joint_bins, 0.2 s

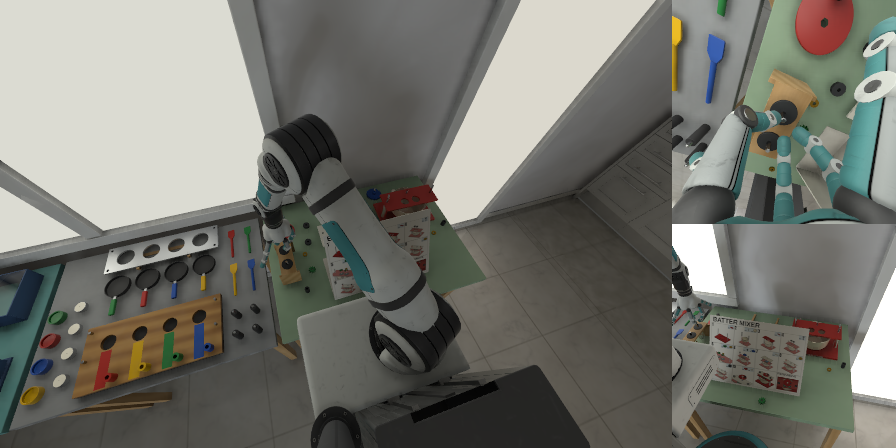R joints -27 48 103 0 29 146, 526 237 950, 0 0 -100, -49 -87 0, 22, tips 0 -19 147, 112 -36 129, 11 15 147, -11 15 147, -108 -35 133. Torso joints 860. Base. Camera 11 169 1794, 54 -16 -83, -28 -96 0

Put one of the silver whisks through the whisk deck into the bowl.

128 130 128 128 126 128 36 128 128 128 128 128 128 128 128 128 128 128 128 128 128 128 128 128 128 128
